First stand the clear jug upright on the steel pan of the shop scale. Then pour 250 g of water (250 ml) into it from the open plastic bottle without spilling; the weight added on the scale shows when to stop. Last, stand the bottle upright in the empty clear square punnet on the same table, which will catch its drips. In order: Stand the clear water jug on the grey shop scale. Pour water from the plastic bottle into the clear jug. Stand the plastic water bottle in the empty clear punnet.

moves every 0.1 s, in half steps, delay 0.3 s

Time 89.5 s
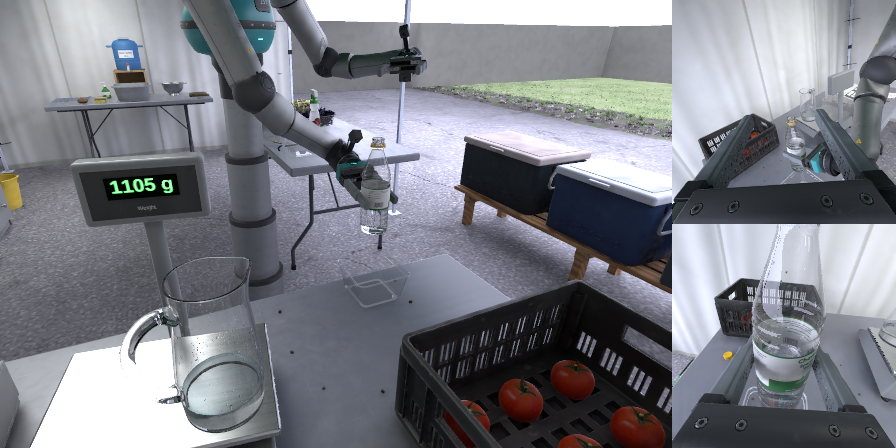C525 R525579448543525413410500456060e457523466 L536517500471507405405507529080e492516586

hold
hold
hold
hold
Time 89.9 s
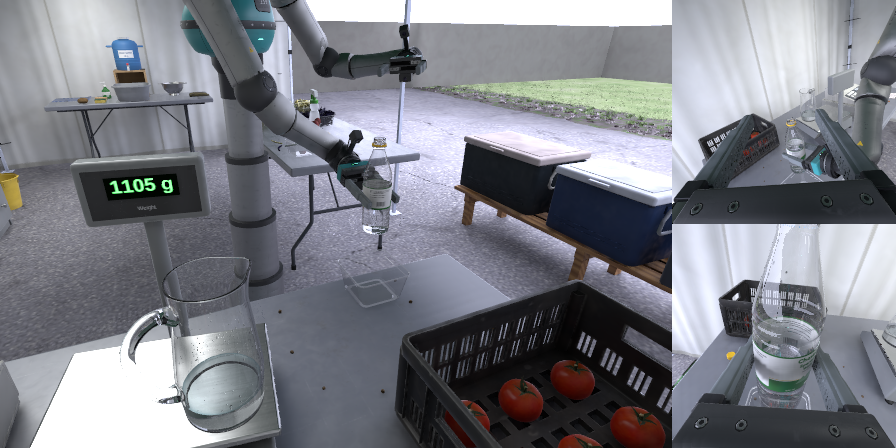C525 R526580449544524413411500455061e457523468 L536517500471507405405507529080e492516586

hold
hold
hold
hold
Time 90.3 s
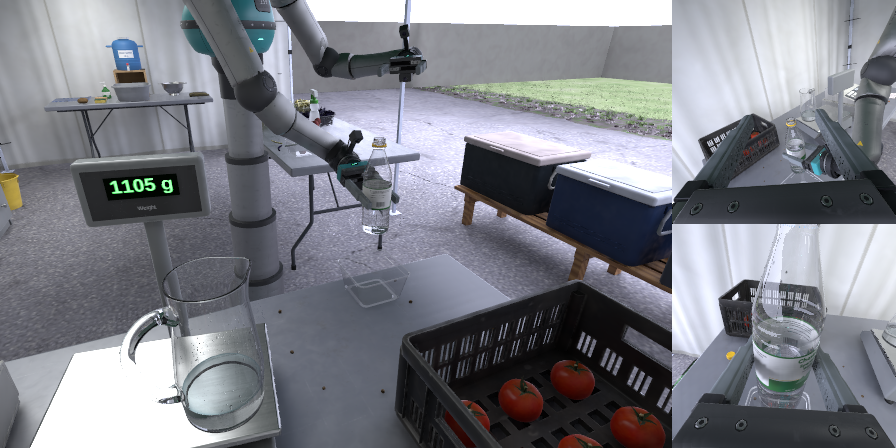C525 R526580449544524413411500455061e457523468 L536517500471507405405507529080e492516586

hold
hold
hold
hold
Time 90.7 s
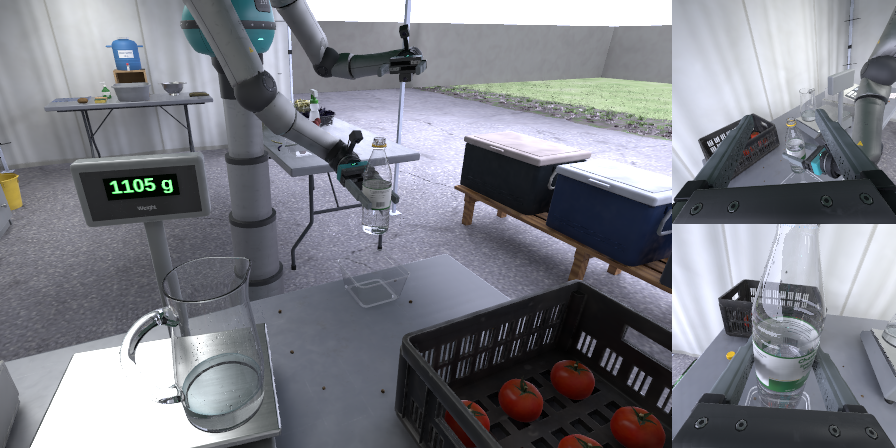C525 R526580449544524413411500455061e457523468 L536517500471507405405507529080e492516586

hold
hold
R500502500 L500502500
R500510500e501512497 L500512500e500512500
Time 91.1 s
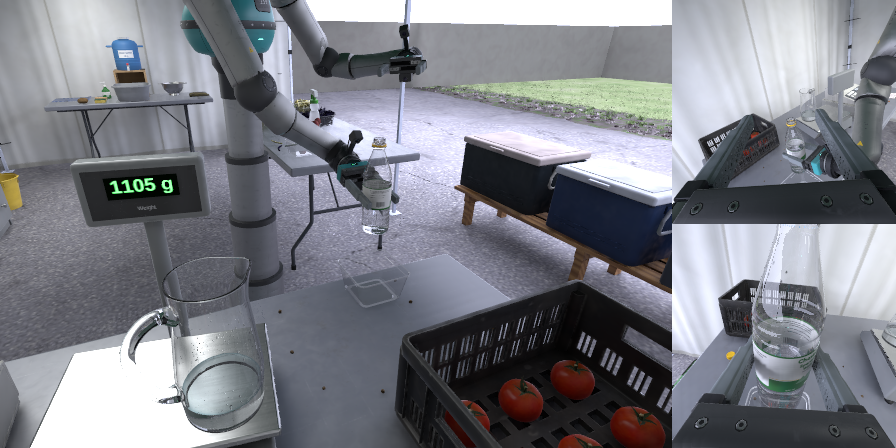C525 R526580449544524413411500455061e457523468 L536517500471507405405507529080e492516586

R500522500e500526496 L500524500e500526500
R500534500e499538498 L500536500e498538501
R500544500e502540504 L500544500e498542501
R499552503e502542510 L500552500e497544499
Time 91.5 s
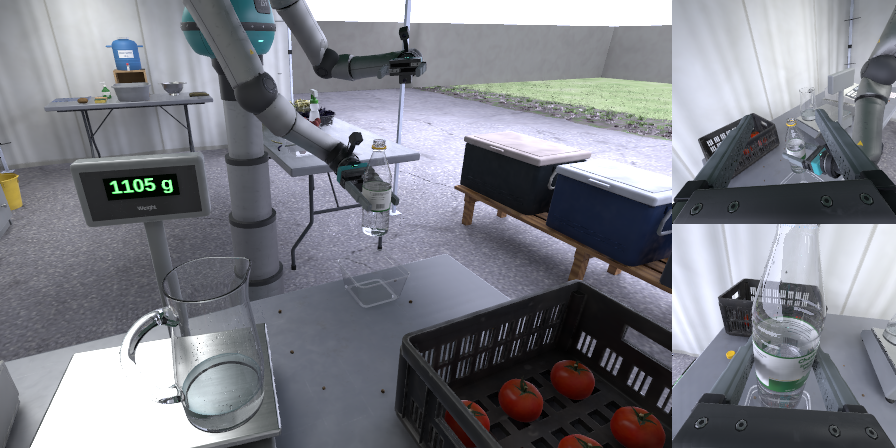C525 R525581449544525414411500455061e458524468 L536519500471507405405507529080e492517586

R501548502e501542508 L500550500e497544499
R500542500e501542502 L500544500e498542501
R500540500e499540498 L500540500e500540500
R500540500e500540500 L500540500e500540500
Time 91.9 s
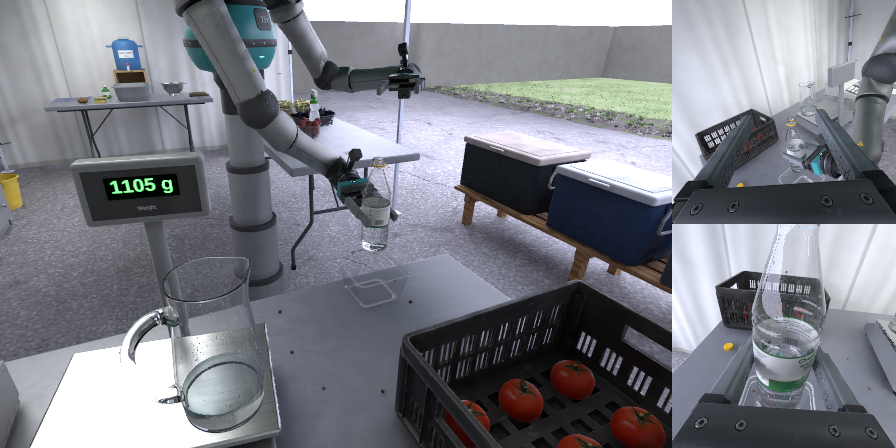C525 R525592449544524413411500455061e458532469 L536529500471507405405507529080e492525585

R501538502e499540498 L500536500e501540502
R501540502e500540500 L500540500e498540501
R500540500e500540500 L500542500e498540501
R500538500e499540498 L500540500e498540501
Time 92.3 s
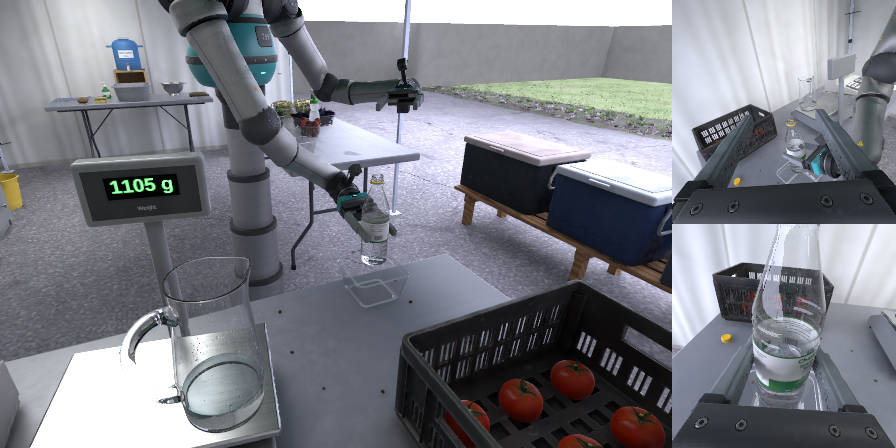C525 R525601449544524413411500455061e458541469 L536538500471507405405507529080e492535585

R500538500e498540496 L501538502e500540500
R500538500e498540496 L501538502e500540500
R500538500e498540496 L500538500e500540500
R500536500e500540494 L499536498e499540503
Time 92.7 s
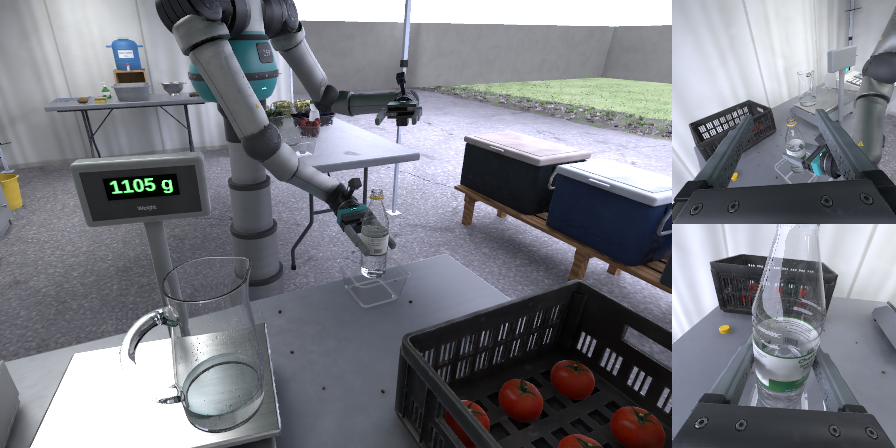C525 R526610449544524413411500455061e458550469 L536547500471507405405507529080e492543585

R500528500e496542486 L500530500e502540504
R500516500e497528488 L500518500e502526504
Le501510502
hold
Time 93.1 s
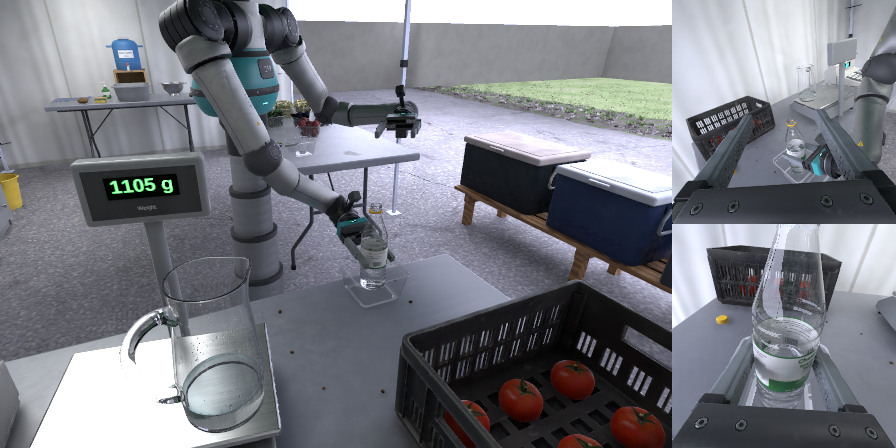C525 R526618449544524414411500455061e458559469 L536555500471507405405507529080e492552585

hold
hold
hold
R498504501
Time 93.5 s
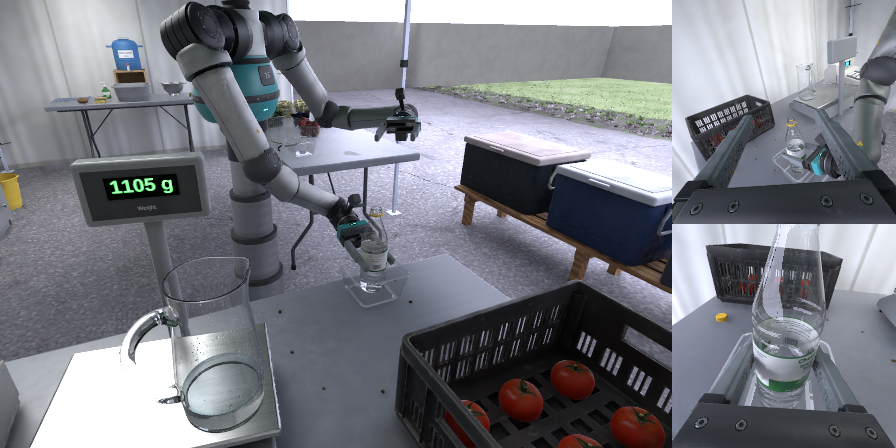C525 R526619449544524413411500455061e457563467 L536557500471507405405507529080e492556586

R498508501
R500512500
R500514500
R500514500
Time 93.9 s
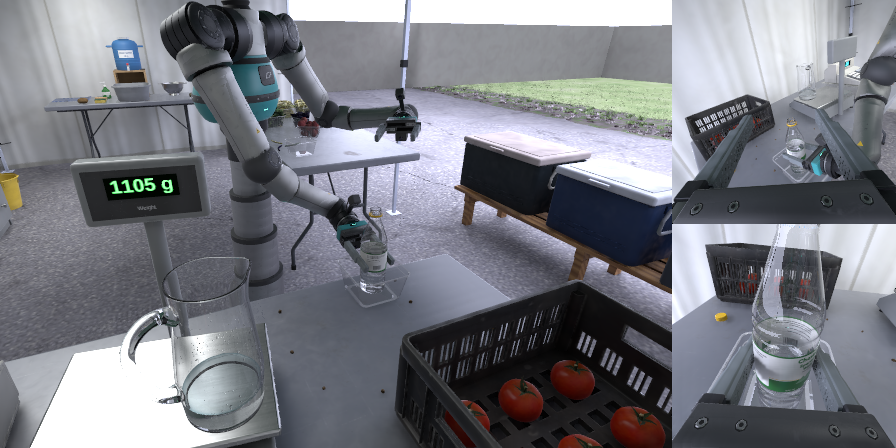C525 R525620449544524413411500455061e457563467 L536557500471507405405507529080e492556586

R501510502
hold
hold
R500500500
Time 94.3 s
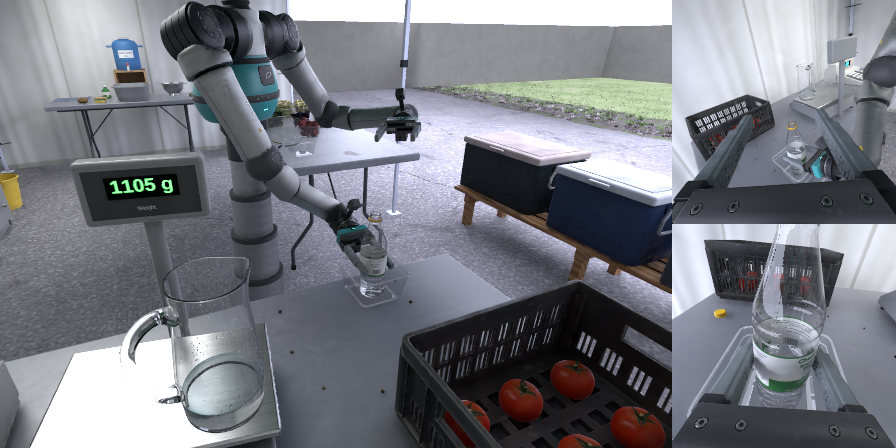C525 R525623449544524413411500455061e458563470 L536557500471507405405507529080e492556586

hold
hold
hold
hold
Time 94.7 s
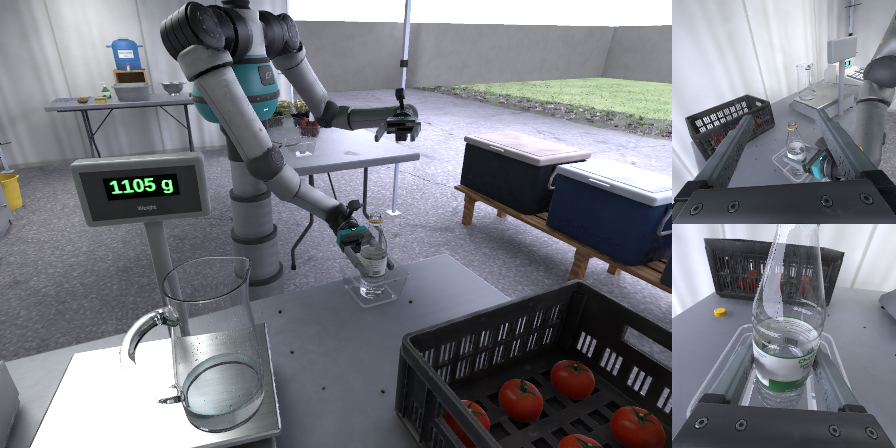C525 R525623449544524413411500455061e459563471 L536557500471507405405507529080e492556586

R500500500500500500520
hold
hold
hold
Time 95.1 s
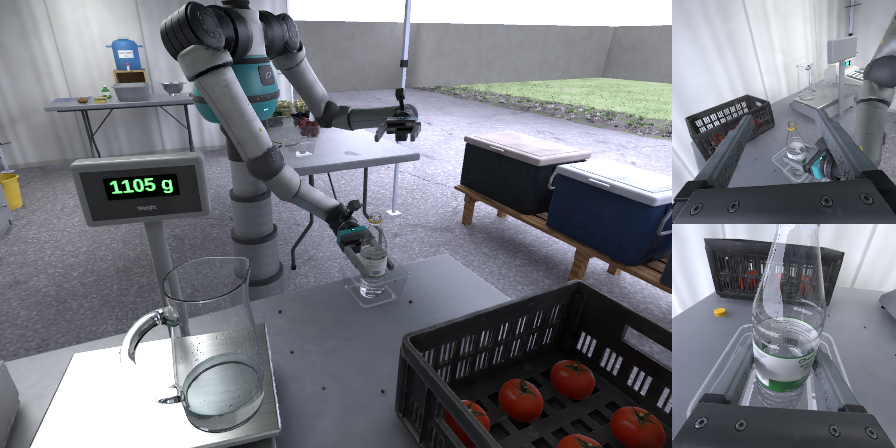C525 R525623449544524414411500455061e459563471 L536557500471507405405507529080e492556586

hold
hold
R497498503
R495494509
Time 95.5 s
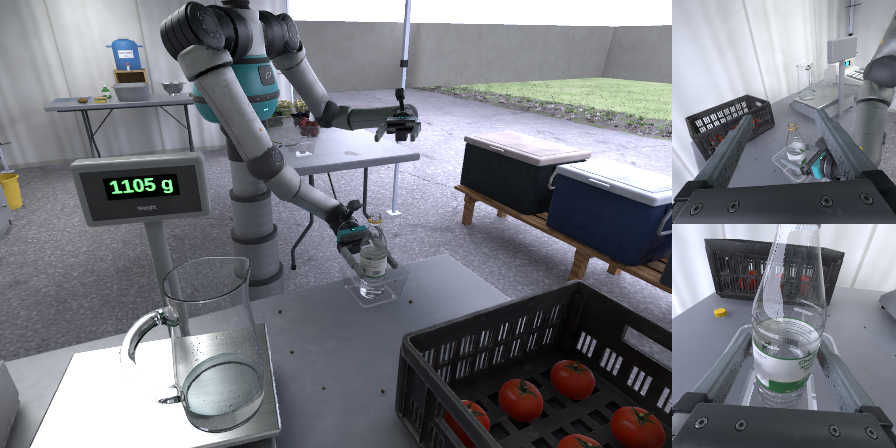C525 R526623449544524414411500455080e459563471 L536557500471507405405507529080e492556586

R490488522
R482480536
R476468547
R471456555
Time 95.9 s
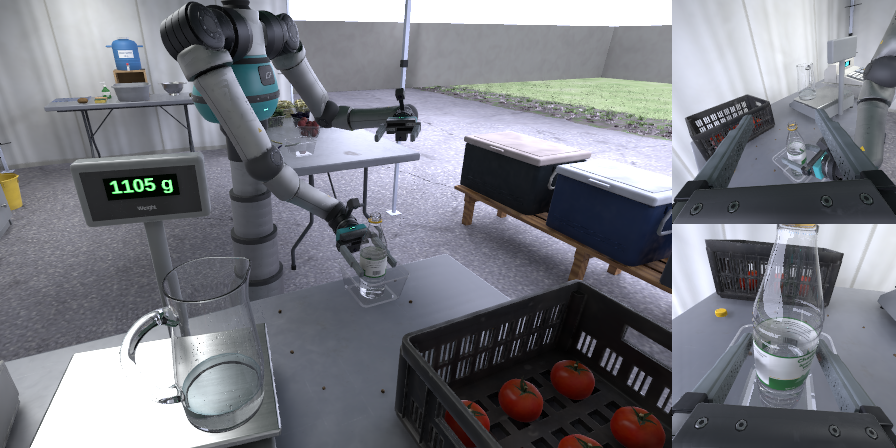C525 R525622450544524413411500455080e458563471 L536557500471507405405507529080e492556586

R469450556
R474452548e481506506
R482460536e480506510
R488474524e483506511
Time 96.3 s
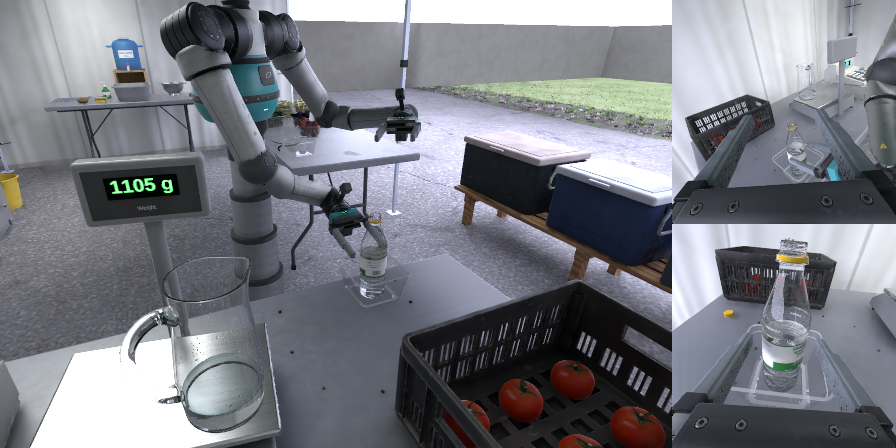C525 R519614461544525414411500455080e454565469 L536557500471507405405507529080e492556586

R494486511e490504506
R497494503
hold
hold
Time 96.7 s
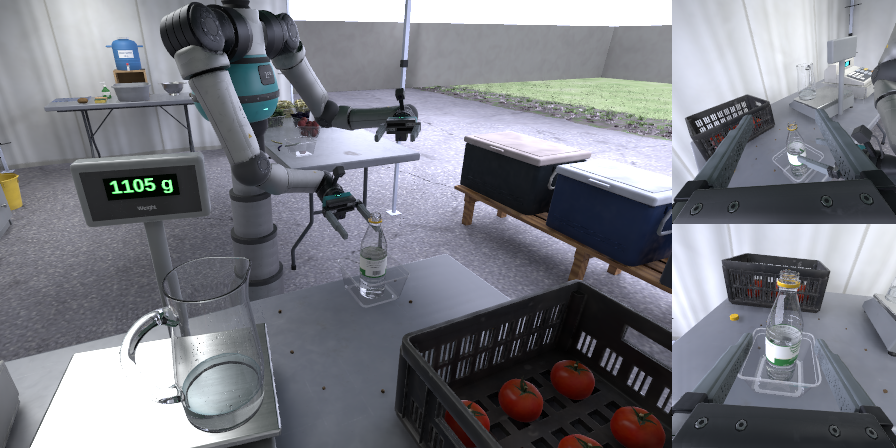C525 R516607468544525414411500455080e450566471 L536557500471507405405507529080e492556586

hold
hold
hold
hold
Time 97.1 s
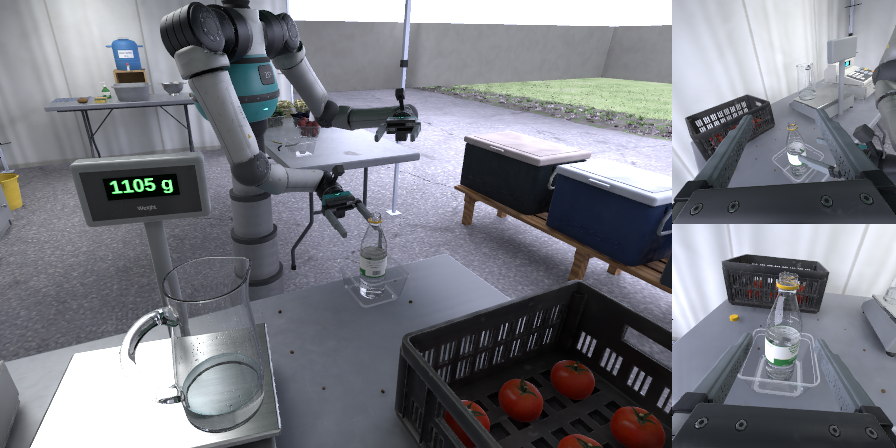C525 R515606468544525413411500455080e450566471 L536557500471507405405507529080e492556586

hold
hold
hold
hold
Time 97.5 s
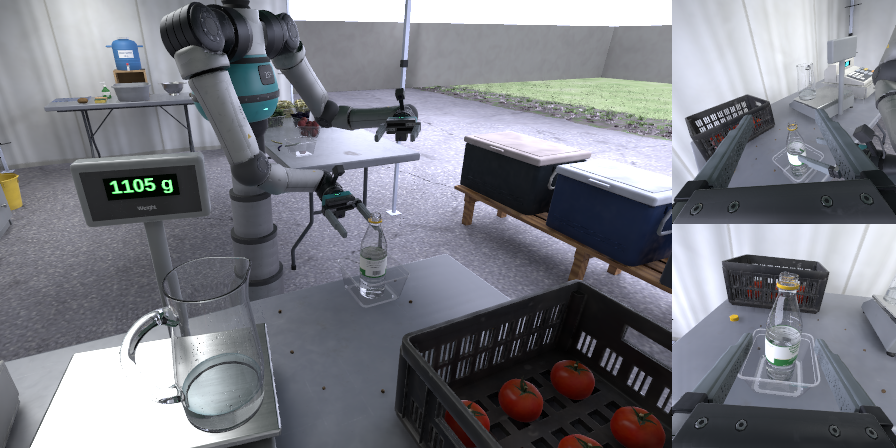C525 R516606468544524413411500455080e450566471 L536557500471507405405507529080e492556586

hold
hold
hold
hold
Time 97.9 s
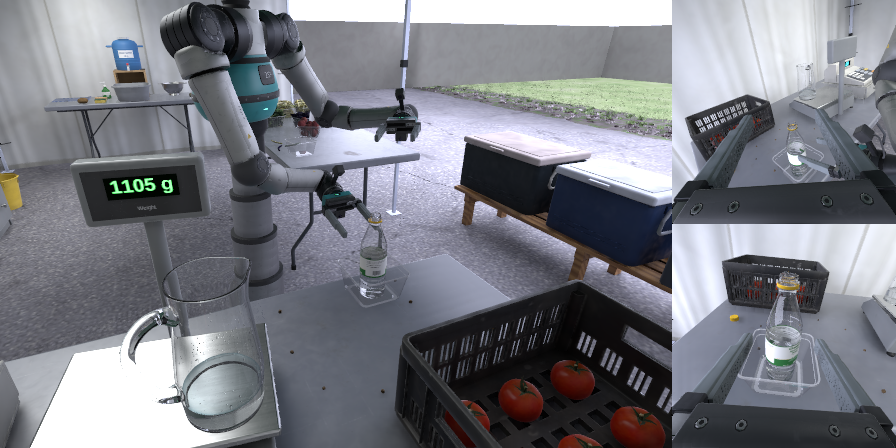C525 R516606468544524413411500455080e450566471 L536557500471507405405507529080e492556586

hold
hold
hold
hold
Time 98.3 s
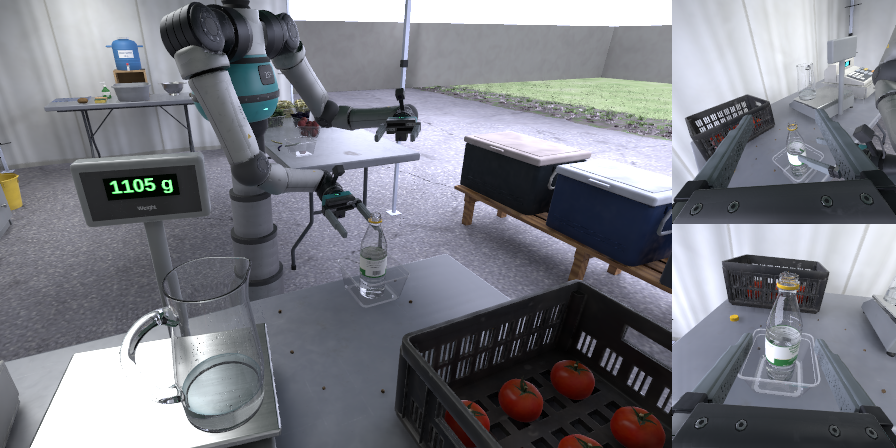C525 R516606468544524413411500455080e450566471 L536557500471507405405507529080e492556586

hold
hold
hold
hold
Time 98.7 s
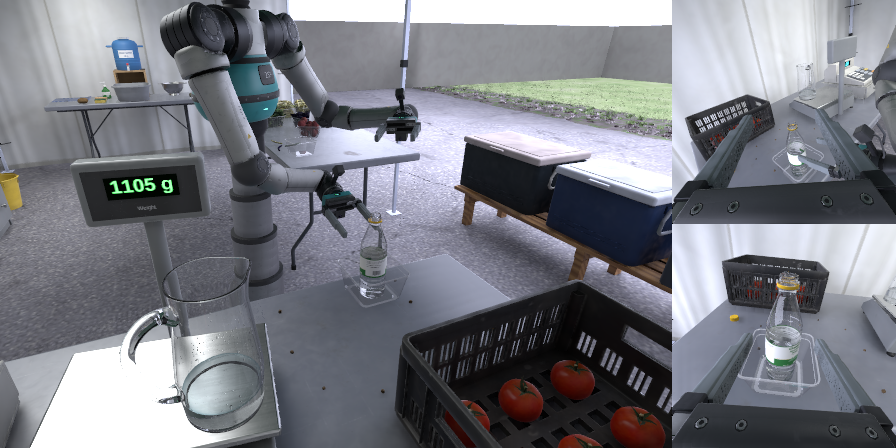C525 R516606468544524413411500455080e450566471 L536557500471507405405507529080e492556586

hold
hold
hold
hold
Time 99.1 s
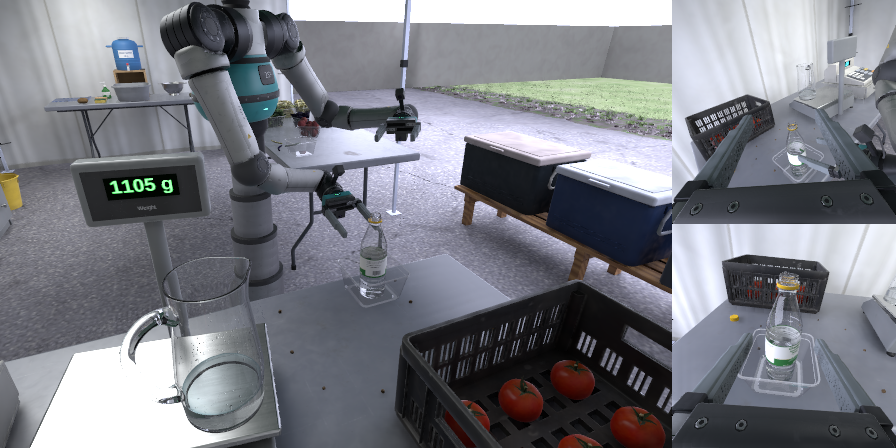C525 R516606468544524413411500455080e450566471 L536557500471507405405507529080e492556586

hold
hold
hold
hold
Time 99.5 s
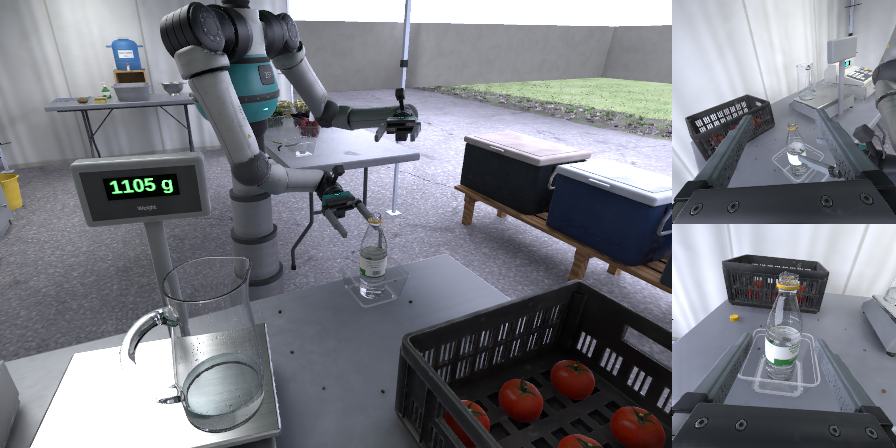C525 R516606468544524413411500455080e450566471 L536557500471507405405507529080e492556586

done
